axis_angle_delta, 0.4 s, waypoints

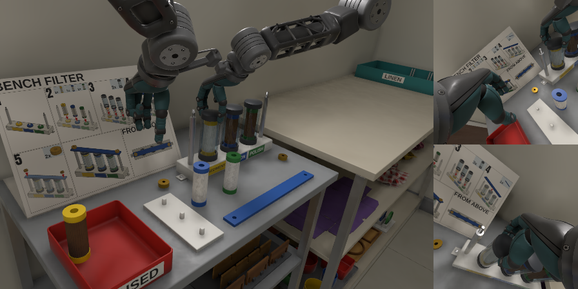R 260 28 167, 1 -1 -100, 99 -14 1, 49, tips 10 15 124, 26 78 125, 6 78 125, -10 43 56. L 176 283 217, 0 0 -100, -98 18 0, 54, tips 15 -13 125, 24 -81 126, 6 -81 126, -10 -40 66. Base. Camera -324 630 487, 61 -66 -44, -70 -71 9

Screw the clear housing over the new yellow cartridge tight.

right position: 0.2 -0.2 -0.1; rotation: -0.20 -0.52 -0.83 0.8; gripper: 5.4; thumb: 0.1 -0.4 0.0; index: 0.0 0.3 0.0; middle: 0.0 0.3 0.0; ring: 0.0 0.0 0.0
left position: 0.1 -0.1 0.0; rotation: 0.26 0.14 0.95 0.4; gripper: 5.4; thumb: 0.0 0.0 0.0; index: 0.0 0.0 0.0; middle: 0.0 0.0 0.0; ring: 0.0 0.0 0.0
base: 0.0 0.0 -0.1
